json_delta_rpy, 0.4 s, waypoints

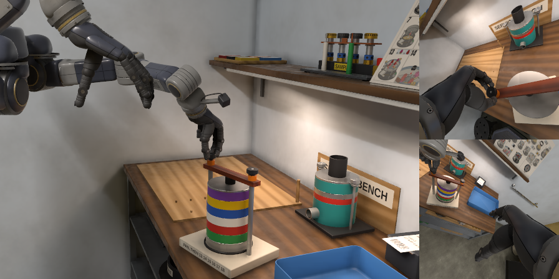R 339 -431 474, 0 0 -100, 100 0 0, 96, tips 15 -12 123, 21 106 124, 4 106 125, -13 107 122, -28 104 102. L 582 -82 271, 0 1 -100, -66 -75 -1, 23, tips 15 -27 125, 24 -65 126, 6 -64 126, -10 -40 66, -21 -39 59. Base. Camera 379 -1206 589, 17 96 -24, 99 -17 2

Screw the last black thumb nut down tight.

{"right": {"position": {"x": 0.2, "y": 0.6, "z": 0.1}, "rotation": {"roll": -0.2, "pitch": 0.0, "yaw": 0.1}, "thumb": {"thumb_x": -0.1, "thumb_y": 0.1, "thumb_z": 0.0}}, "left": {"position": {"x": 0.1, "y": 0.4, "z": -0.2}, "rotation": {"roll": -0.4, "pitch": 0.1, "yaw": -42.1}, "grip": 0.06, "thumb": {"thumb_x": 3.9, "thumb_y": -35.9, "thumb_z": -15.2}, "index": {"index_x": -2.5, "index_y": 18.9, "index_z": -7.3}, "middle": {"middle_x": 0.0, "middle_y": 15.4, "middle_z": -7.3}, "ring": {"ring_x": 0.0, "ring_y": -0.3, "ring_z": -5.2}, "little": {"little_x": 1.0, "little_y": 0.0, "little_z": -3.4}}, "base": {"forward": -0.2, "left": -0.2, "turn_left": 0.0}}
